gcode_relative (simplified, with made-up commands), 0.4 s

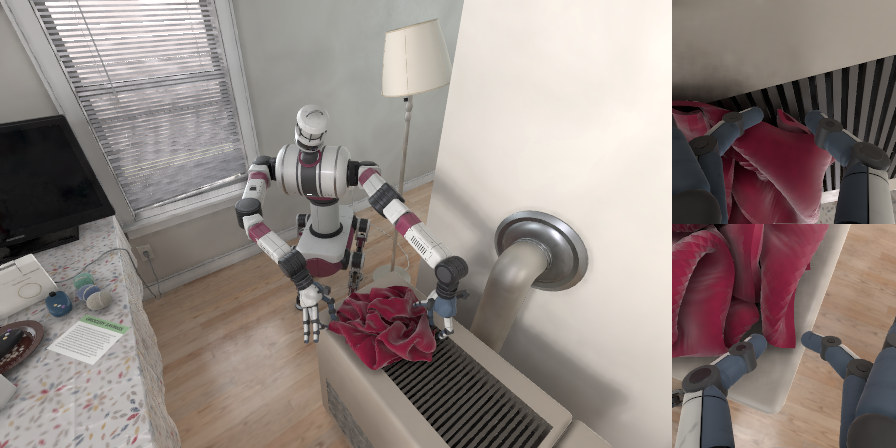R 808 179 750, 26 54 -80, 94 -35 7, 32, tips 0 -26 145, 23 99 132, 0 24 147, -23 99 132. L 779 533 748, 12 -4 -99, 89 45 9, 39, tips 0 29 145, 23 -103 129, 0 -27 147, -23 -103 129. Camera 1455 346 1615, -80 -16 -57, -18 98 -3

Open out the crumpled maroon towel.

T1 G91 G1 X3.8 Y8.1 Z-11.6 A0.0 B0.0 C0.0 S32.5
T2 G91 G1 X9.2 Y-6.9 Z-10.5 A0.1 B0.2 C0.0 S39.7
